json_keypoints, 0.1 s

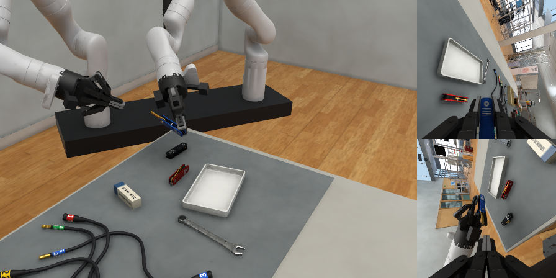R 468 -350 170, 32 87 -38, -15 -35 -92, 0. L 576 -209 131, 89 -16 -42, 36 -32 88, 19. Camera 1454 -563 608, -79 39 -48, 43 90 3
{"right": {"points": [430.3, -454.3, 216.2, 469.8, -346.6, 179.4, 466.9, -353.7, 161.0]}, "left": {"points": [469.1, -189.1, 182.3, 583.0, -215.0, 148.4, 569.1, -202.5, 114.3]}}

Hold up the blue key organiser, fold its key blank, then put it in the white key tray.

{"right": {"points": [431.2, -452.2, 195.5, 485.4, -346.9, 173.6, 480.8, -350.6, 154.0]}, "left": {"points": [471.5, -206.0, 194.1, 582.8, -217.4, 149.6, 574.1, -215.2, 131.7]}}
